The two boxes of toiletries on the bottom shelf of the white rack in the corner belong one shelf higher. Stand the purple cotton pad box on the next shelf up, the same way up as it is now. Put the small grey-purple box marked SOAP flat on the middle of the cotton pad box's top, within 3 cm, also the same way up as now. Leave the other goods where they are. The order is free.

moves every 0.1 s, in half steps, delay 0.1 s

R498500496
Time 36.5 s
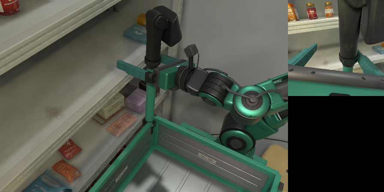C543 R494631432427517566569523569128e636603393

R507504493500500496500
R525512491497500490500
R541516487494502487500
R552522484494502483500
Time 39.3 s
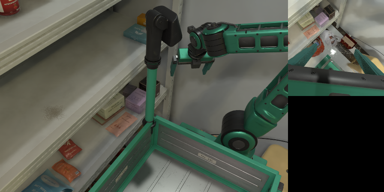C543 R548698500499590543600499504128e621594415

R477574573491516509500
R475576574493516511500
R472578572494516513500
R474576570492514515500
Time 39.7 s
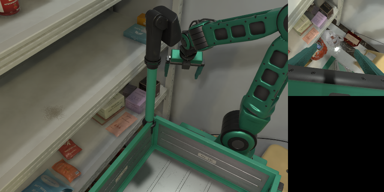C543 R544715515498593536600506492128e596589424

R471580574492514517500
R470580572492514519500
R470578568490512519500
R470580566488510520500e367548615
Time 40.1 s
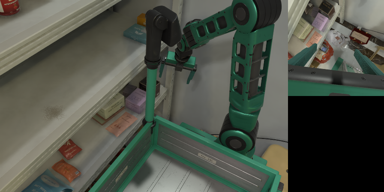C543 R538732530490595529597516481128e569592438

R469582564487510522500e381560631
R471578558487508522500
R471578556485506522500
R468582554483506522500
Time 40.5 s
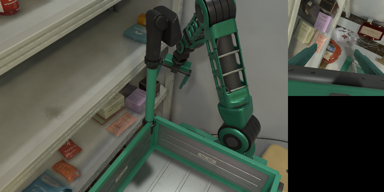C543 R533750544478595520592527472128e549604462

R468582554483506522500
R465584557481504523500
R463586559481504523500e501616655
R463584557481504523500e513622643
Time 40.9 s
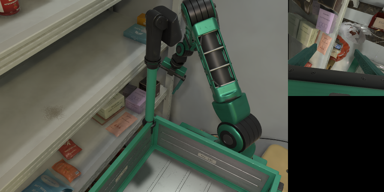C543 R527768556464593507586536464128e545622489

R458584553482502520500
R458580551482502520500
R452580550480502519500
R450580550480502517500
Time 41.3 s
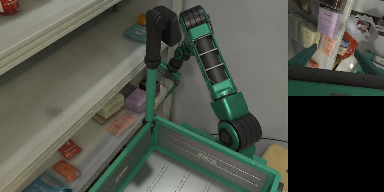C543 R518786568453588494580541457128e550645512

R445574547480500515500
R445570547479500513500
R450558538481502510500
R455548530485502506500
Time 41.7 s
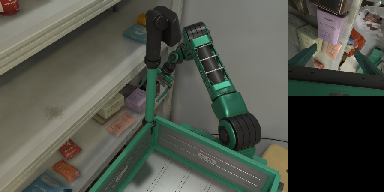C543 R508801577446582481577539450128e558672527

R472526518492502503500
hold
R496498500
hold
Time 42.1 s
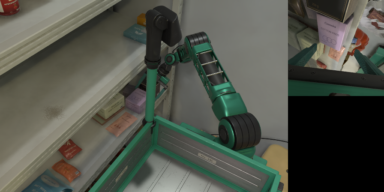C543 R504805580445580478576538448128e561680529

hold
hold
hold
R499496494
